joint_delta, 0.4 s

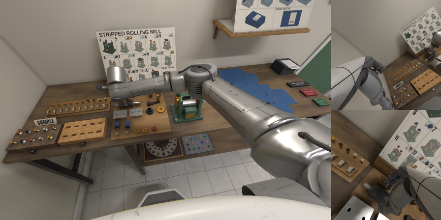R joints 77 11 -83 78 50 -75 87, 668 140 48, -17 -1 -98, 98 2 -17, 47, tips 13 19 134, 26 82 135, 7 82 135, -11 43 71. L joints -2 90 48 123 95 -97 32, 435 517 445, 0 0 -100, -100 0 0, 104, tips 9 10 133, 25 -112 135, 6 -113 135, -11 -113 131. Torso joints 719. Base. Head -9 51. Camera 130 -8 603, 61 -10 -78, -16 -99 0

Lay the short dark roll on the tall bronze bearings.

R493491481482496518509499t500500500r500500500 L501501500499501500500500 T499 B500500500
